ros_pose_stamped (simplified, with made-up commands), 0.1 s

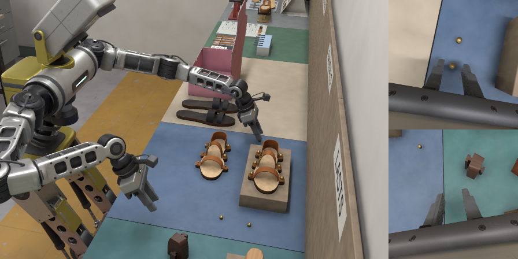R 439 -289 135, 49 9 -87, 17 -98 0, 33. L 686 310 34, 47 0 -88, 0 -100 0, 33. Base. Camera 743 -1198 965, -18 83 -53, 97 22 2
right_pose: {position: {x: 0.4387, y: -0.2886, z: 0.1351}, orientation: {x: -0.963, y: -0.085, z: -0.256, w: 0.023}}
right_gripper: {position: 0.0329}
left_pose: {position: {x: 0.6859, y: 0.3104, z: 0.0342}, orientation: {x: -0.970, y: -0.002, z: -0.242, w: 0.001}}
left_gripper: {position: 0.0330}
base: {forward: 0.0000, left: 0.0000, turn_left: 0.000}

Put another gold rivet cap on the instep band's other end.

right_pose: {position: {x: 0.4387, y: -0.2885, z: 0.1352}, orientation: {x: -0.963, y: -0.085, z: -0.256, w: 0.023}}
left_pose: {position: {x: 0.6866, y: 0.3112, z: 0.0227}, orientation: {x: -0.970, y: -0.003, z: -0.244, w: -0.003}}
